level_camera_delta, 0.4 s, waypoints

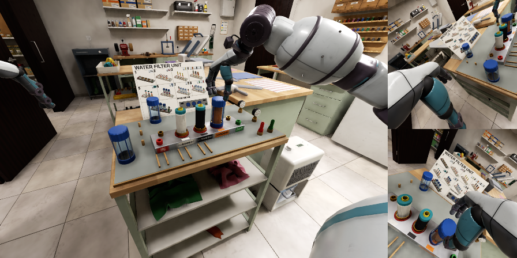R 102 193 594, 0 100 1, -49 -1 87, 66, tips 21 15 153, 34 102 155, 9 102 154. L -445 164 343, 1 100 1, -14 1 -99, 119, tips 21 14 152, 30 -130 154, 6 -130 154. Camera 390, 0 52 85, 100 0 0

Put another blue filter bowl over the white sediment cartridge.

R438475521500495500505t500497500i500503500m500503500 L500500500
